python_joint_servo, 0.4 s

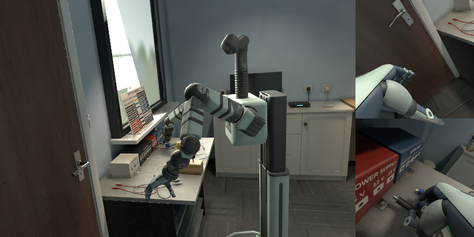R joints 92 49 34 54 44 11 44, 523 -621 37, 43 -7 -90, -29 -96 -7, 0, tips 14 31 90, 16 45 92, 5 37 53, -8 36 47. L joints 128 11 -51 103 -63 2 -25, 481 380 191, -3 -17 -99, -99 17 0, 81, tips 13 10 103, 18 -89 104, 3 -90 105, -11 -90 102. Torso joints 736. Base. Camera 385 1309 739, 0 -97 -25, -100 2 -8
right.servo_j([1.599, 0.849, 0.602, 0.942, 0.765, 0.194, 0.767])
right.gripper.move(0.000)
right.move_thumb(0.014, 0.031, 0.090)
right.move_index(0.016, 0.045, 0.092)
right.move_middle(0.005, 0.037, 0.053)
right.move_ring(-0.008, 0.036, 0.047)
left.servo_j([2.228, 0.199, -0.882, 1.801, -1.107, 0.034, -0.430])
left.gripper.move(0.081)
left.move_thumb(0.013, 0.010, 0.103)
left.move_index(0.018, -0.089, 0.104)
left.move_middle(0.003, -0.090, 0.105)
left.move_ring(-0.011, -0.090, 0.102)
torso.move(0.736)
base.move(0.000, 0.000, 0.000)

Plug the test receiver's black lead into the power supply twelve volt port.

right.servo_j([1.541, 0.807, 0.610, 0.842, 0.741, 0.144, 0.762])
right.move_thumb(0.015, 0.034, 0.089)
right.move_index(0.017, 0.041, 0.090)
right.move_middle(0.005, 0.037, 0.054)
right.move_ring(-0.008, 0.036, 0.048)
left.servo_j([2.229, 0.199, -0.882, 1.802, -1.107, 0.034, -0.431])
